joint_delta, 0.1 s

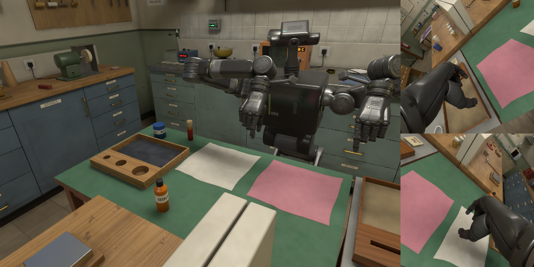R joints 126 20 -84 110 -99 94 -93, 452 7 164, -1 0 -100, 100 5 -1, 27, tips 16 17 124, 16 74 125, 6 44 73, -10 40 64, -21 39 58. L joints 15 117 21 125 104 -65 42, 410 309 183, -1 0 -100, -100 6 1, 39, tips 15 -9 125, 15 -83 126, 6 -43 74, -10 -40 66, -21 -39 60. Torso joints 170. Base. Camera 1198 301 556, -73 -52 -45, -56 83 -5

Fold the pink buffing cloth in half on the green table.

R458474464510445470532511t499494500i499509500m500501501r500500502l500500501 L417511484527417585552498t500499500i499500500m500500500r500499500l500500500
